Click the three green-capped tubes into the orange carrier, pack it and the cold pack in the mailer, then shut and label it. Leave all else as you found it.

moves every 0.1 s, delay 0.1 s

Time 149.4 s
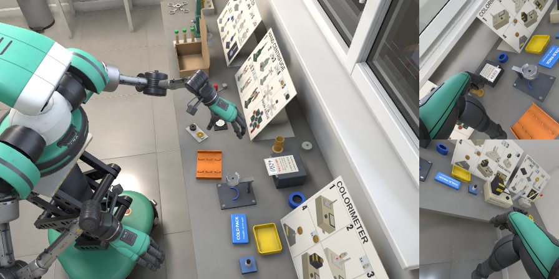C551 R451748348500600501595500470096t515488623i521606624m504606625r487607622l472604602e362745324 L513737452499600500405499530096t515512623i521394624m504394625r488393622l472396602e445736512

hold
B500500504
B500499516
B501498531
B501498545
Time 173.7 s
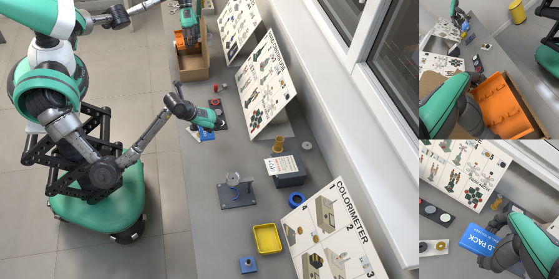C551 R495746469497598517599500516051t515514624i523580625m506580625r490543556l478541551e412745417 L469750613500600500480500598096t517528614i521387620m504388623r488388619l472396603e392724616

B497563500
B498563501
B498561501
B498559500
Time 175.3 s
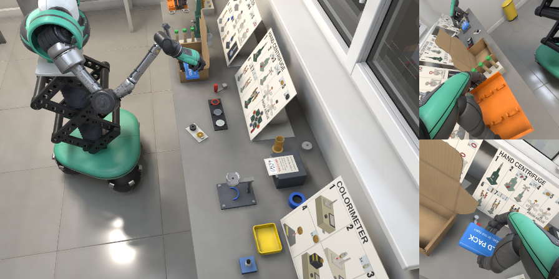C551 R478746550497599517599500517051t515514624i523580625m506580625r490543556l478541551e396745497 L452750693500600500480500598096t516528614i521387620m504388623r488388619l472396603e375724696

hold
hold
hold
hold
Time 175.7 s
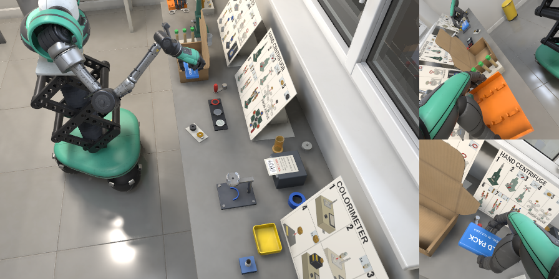C551 R478746550497598517599500517051t515514624i523580625m506580625r490543556l478541551e396745498 L452750694500600500480500598096t516528614i521387620m504388623r488388619l472396603e375724697

L498513502500501500500
L497527504499503500500
L497539505498504500500
L497543506498505499500
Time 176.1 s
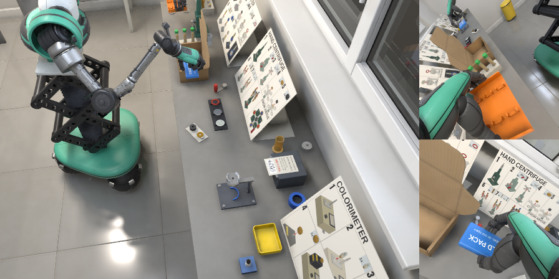C551 R478746550497598517599500517051t515514624i523580625m506580625r490543556l478541551e396745498 L451756695500600499482501598096t516528614i521387620m504388623r488388619l472396603e374726697

L496538505499504499500
L496527504500503500500
L498513502
hold
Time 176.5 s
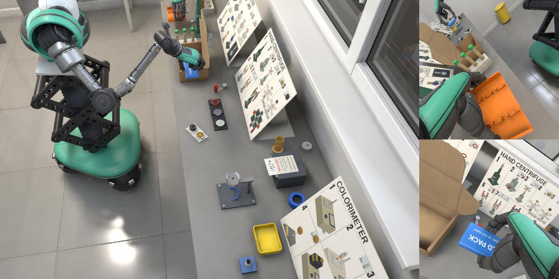C551 R478746550497599517599500517051t515514624i523580625m506580625r490543556l478541551e396745498 L450772697500600497487503599096t516528614i521387620m504388623r488388619l472396603e374730695

L500500500
hold
L500501500
L500510500
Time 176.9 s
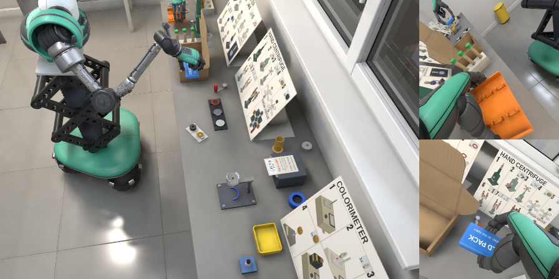C551 R478746550497598517599500517051t515514624i523580625m506580625r490543556l478541551e396745498 L450773697500600498488502599096t516528614i521387620m504388623r488388619l472396603e374730695

L500521499
L500527499
L500528500
L499522500
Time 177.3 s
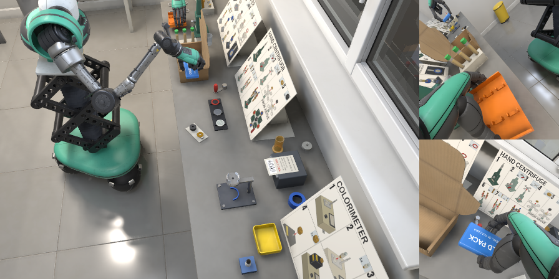C551 R478746550497598517599500517051t515514624i523580625m506580625r490543556l478541551e396745498 L450781697500600497488503599096t516528614i521387620m504388623r488388619l472396603e375732693

L499514500
L500506500
Rt502518497 L500503500
hold
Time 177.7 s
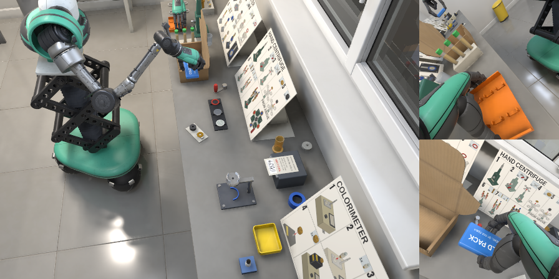C551 R478746550497598517599500517051t515514624i523580625m506580625r490543556l478541551e396745498 L450788697500600498488502599096t516528614i521387620m505388623r488388619l472396603e376733691

hold
Lt498497501i500509503m500506501r500506502
L500501500t499499500i500503501m500502500r500502501l500499500
Lt500501500i500499500m500499500r500499500
L500499500t499503499i500499500m500499500r500499499
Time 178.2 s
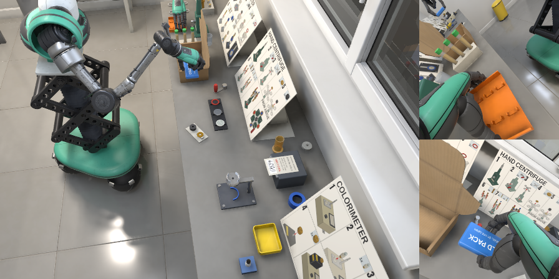C551 R478746550497598517599500517051t516514624i523580625m506580625r490543556l478541551e396745498 L450788697500600499488501599096t517527614i521385619m504386622r488387619l472396602e376733691

L499490500t499504497i500500499m500499499r500499499l500498499
L499480501t499503497i500499498m500499498r500498498l500497498
L499471501t500504495i500493494m500493494r500493495l500493495
L499467500t499505495i500487490m500488490r500488490l500488491
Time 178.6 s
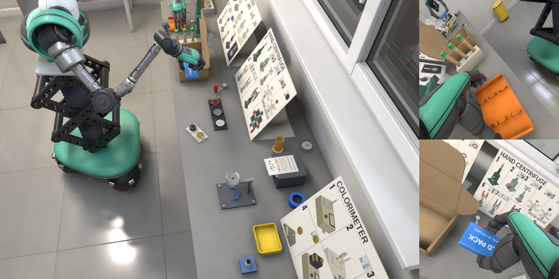C551 R478746550497598517599500517051t516514624i523580625m506580625r490543556l478541551e396745498 L450782697500600498488502599096t516532611i522384618m504385621r488385618l472394601e375732692

L500470500m500488490r500490492l498485487
L500478500t499502498r500492493
L500489500t500499501r500495496
Ll499496495
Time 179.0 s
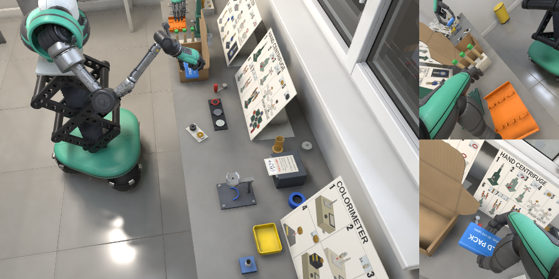C551 R478746550497598517599500517051t516514624i523580625m506580625r490543556l478541551e396745498 L450771697501600498488502599096t515536606i522372609m504372610r488373608l471379589e374730694

Lr500499499
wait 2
Rt500518497i500492499 Lt500498502i499503503m499507503r500502501
Lt500492508i496510509m499535506r499520507l500505505
Lt501485512i495517513m500571489r500566501l503539518
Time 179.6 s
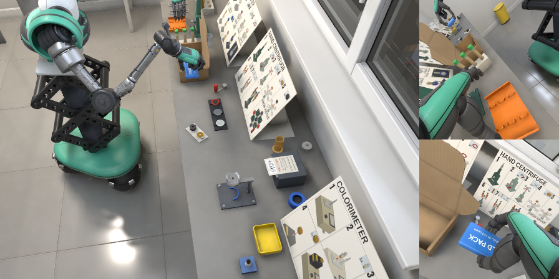C551 R478746550497598517599500517051t515514624i524580625m506580625r490543556l478541551e396745498 L450771697500600498488502599096t515534609i521373610m504376612r488373607l470379588e374730695

Lt499481512i495519512m502571470r501580475l507573502
Lt500485508m503546463r503562453l508573468
Lr501526460l504541456
Lr501506484l502511471
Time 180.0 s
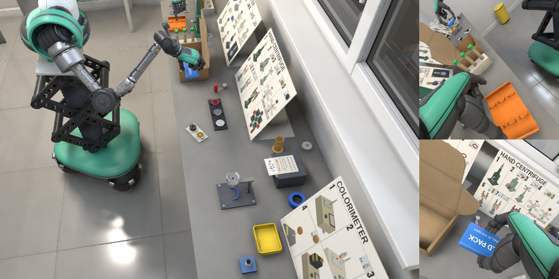C551 R478746550497598517599500517051t515514624i524580625m506580625r490543556l478541551e396745498 L450771697500600498488502599076t515514622i515393623m506454583r489458577l478459580e374730695

Lm500502494r501500498l501501493
Lr501500498l501500498
Ll501500498
hold
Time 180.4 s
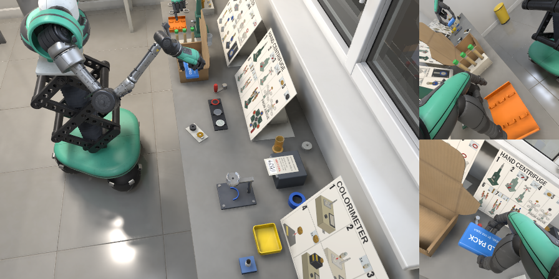C551 R478746550497598517599500517051t515514624i524580625m506580625r490543556l478541551e396745498 L450771697500600498488502599072t516512623i515394623m506457575r490460568l479461563e374730695

L499499499499499500500t500491502i500510502r500500498l500500497
L499497496497494501500t500485502i500516502
L499495492495489501500t500484501i500516501
L499493490494485502500t499489500i499512500e485508506
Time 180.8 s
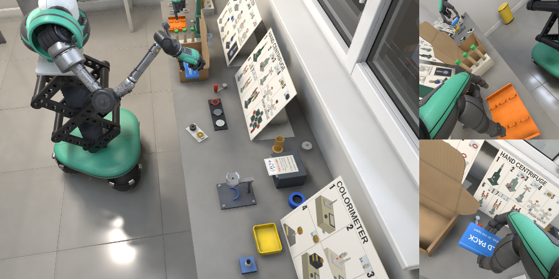C551 R478746550497598517599500517051t515514624i524580625m506580625r490543556l478541551e396745498 L450770697500600496484504599060t516505625i515403625m506457574r490460566l479461560e374730695

L498492489493483502500t499491500i500512500
L498492489492483502500t499489500i500512500
L498493489492483502500t500488500i500512500
L498494489492483502500t500491500i500511500
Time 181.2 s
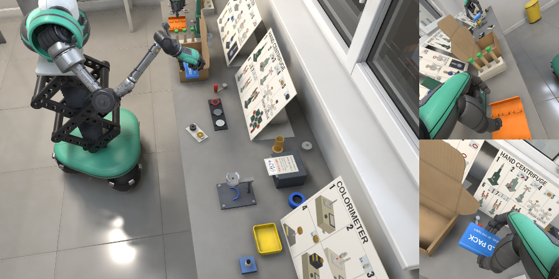C551 R478746550497598517599500517051t515514624i524580625m506580625r490543556l478541551e396745498 L450767691500599484458514590034t515488625i515422625m506457574r490460566l479461559e366735697

L498495489492483502500t500491500i500505500
L498496489492483502500t500499500
L498497488492483502500t501494498i501510498m500499499r500500499l500500499
L498499488493483502500t501498500i500503500m500499500r499500500l500499500
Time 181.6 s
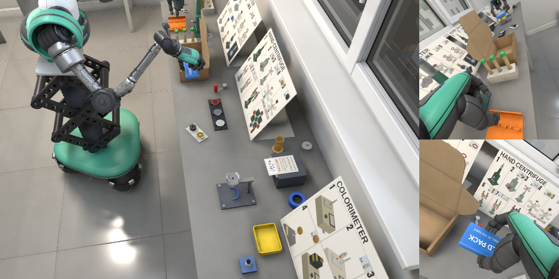C551 R478746550497598517599500517051t515514624i524580625m506580625r490543556l478541551e396745498 L449765685502596473436522574023t515480625i515428625m506457574r490460566l479461559e358740698

L498500489493483503500t500494499i500504499r499500500
L498500489492482503500t501486497i501511497m500500498r500500498l500500498
L498500488492482502500t500499500i500498500m500500501r500500501l500501500
L498500488493483502500i499495501
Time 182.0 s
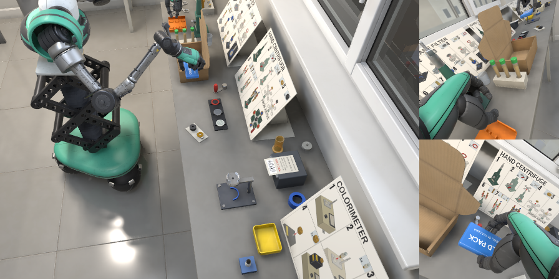C551 R478746550497598517599500517051t515514624i524580625m506580625r490543556l478541551e396745498 L449765679507593464419526552008t516470623i516439623m506456572r490460565l478461558e349744697

L498500488493483502500e479506499
L498500489492483502500
L497500489492483502500
L497500488493483502500
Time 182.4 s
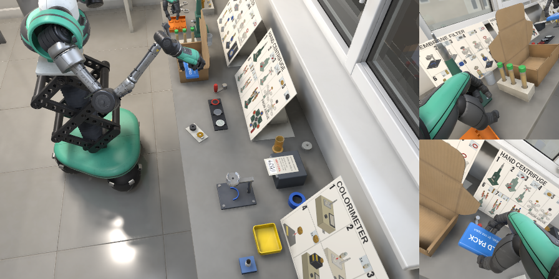C551 R478746550497598517599500517051t515514624i524580625m506580625r490543556l478541551e396745498 L448765674514589456408528526017t515476624i515431625m506456574r490460566l478461559e340747697

L498500488493483502500
L498500488492483502500
L498500488492483502500
L498500487493482502500
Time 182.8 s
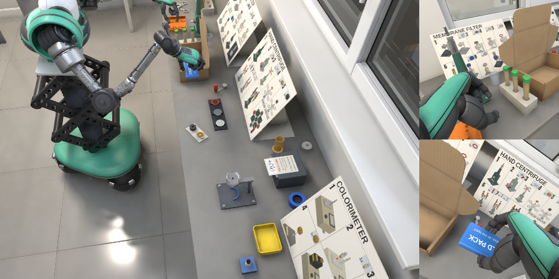C551 R478746550497598517599500517051t515514624i524580625m506580625r490543556l478541551e396745498 L448765668524584451404527499017t515476624i515431625m506456574r490460566l478461559e332750694

L497500487493482503500
L497501487492483503500
L498501487492483502500
L498501487493483502500
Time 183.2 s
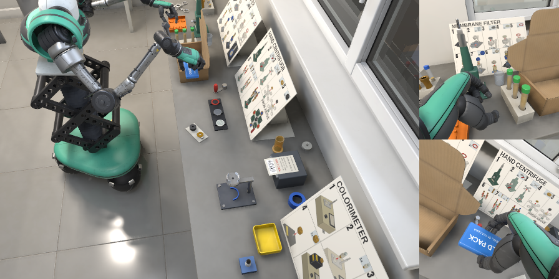C551 R478746550497598517599500517051t515514624i524580625m506580625r490543556l478541551e396745498 L447765662534580450407522471017t515476624i515431625m506456574r490460566l478461559e327756687

L498502487493483503500
L498502487492483502500
L498503487492483502500
L498504487493482503500
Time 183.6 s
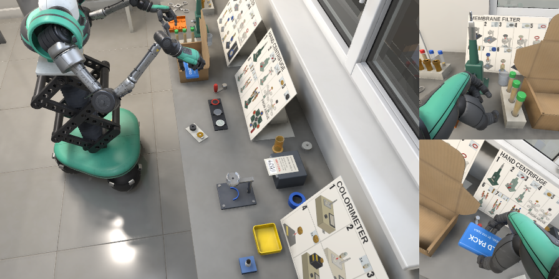C551 R478746550497599517599500517051t515514624i524580625m506580625r490543556l478541551e396745498 L447766657544575451417514446017t515476624i515431625m506456574r490460566l478461559e326764674

L498504487493482503500
L498504487493483502500e500508467
L498504487494485502500e499503482
L498503490495488502500e500501494
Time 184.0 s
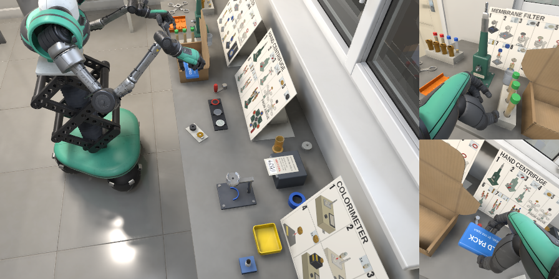C551 R478746550497598517599500517051t515514624i524580625m506580625r490543556l478541551e396745498 L447767651554571456434504425017t515476624i515431625m506456574r490460566l478461559e326769658

L498502493496491501500e501501499
Le501500501
hold
hold
